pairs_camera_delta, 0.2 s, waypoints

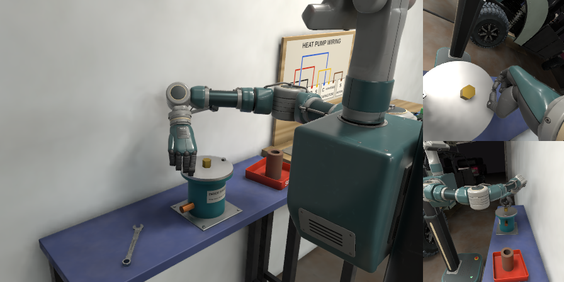R -64 93 1044, -1 93 38, 18 37 -91, 1, tips 18 35 105, 19 59 108, 6 43 71, -10 41 64, -21 39 57. Camera 1407, 2 -93 -38

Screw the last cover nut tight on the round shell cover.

position x=+1 y=+0 z=+1 rotation rx=-0.3 ry=+7.9 rz=+3.2 grip=-1 thumb thumb_x=+1 thumb_y=+6 thumb_z=-3 index index_x=+1 index_y=-9 index_z=-5 middle middle_x=+0 middle_y=+0 middle_z=-3 ring ring_x=+0 ring_y=+0 ring_z=-3 little little_x=+1 little_y=+1 little_z=-3
